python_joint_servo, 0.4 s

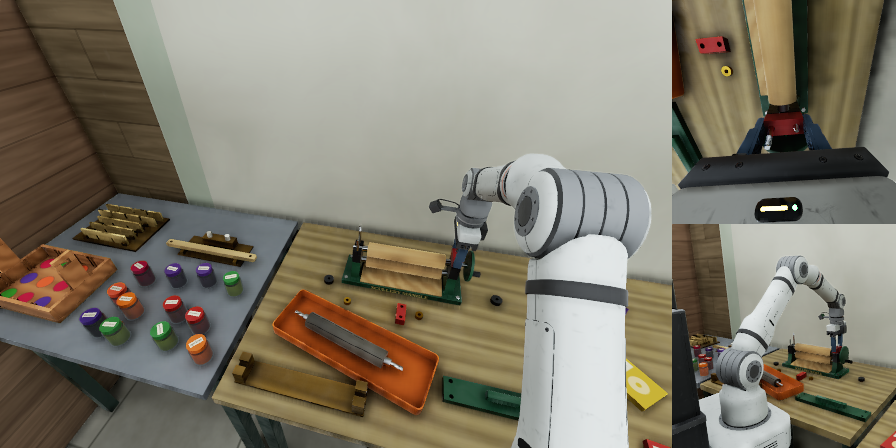R joints -14 43 79 0 58 92, 673 155 136, -1 0 -100, 98 21 -1, 51. Torso joints 481. Camera 0 188 728, 69 34 -63, 44 -90 0
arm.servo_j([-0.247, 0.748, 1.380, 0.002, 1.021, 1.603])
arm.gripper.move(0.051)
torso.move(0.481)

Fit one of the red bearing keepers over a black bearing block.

arm.servo_j([-0.247, 0.752, 1.382, 0.002, 1.014, 1.603])
arm.gripper.move(0.041)
